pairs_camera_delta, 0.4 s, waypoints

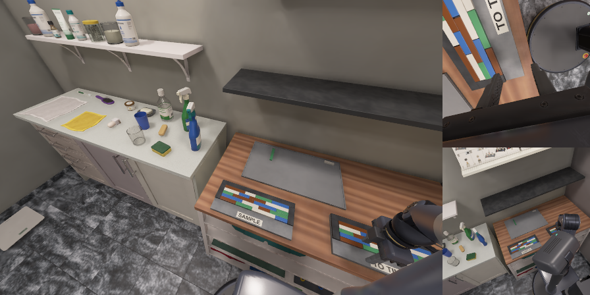R 472 327 527, -1 73 69, -38 63 -67, 51. Base. Camera 1535, 0 -73 -68

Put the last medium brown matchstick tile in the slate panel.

position x=-6 y=-24 z=-39 rotation rx=-0.2 ry=+0.1 rz=-0.1 grip=+58 | base forward=+0 left=+0 turn_left=+0.0
